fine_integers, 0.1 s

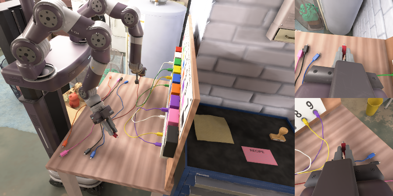R 365 -214 101, 62 -34 -71, -49 -87 0, 13. L 394 353 93, 8 70 -71, 99 -11 1, 13. Base. Camera 566 -735 769, -8 77 -63, 98 17 8
36530,-21390,10076,26500,-6890,10971,1325,39401,35254,9316,-18632,-16801,-7790,1345,0,0,0

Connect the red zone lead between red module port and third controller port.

36836,-16582,12305,26980,-5890,11154,39,40284,35898,11314,-20140,-15471,-8394,39,3,7,1
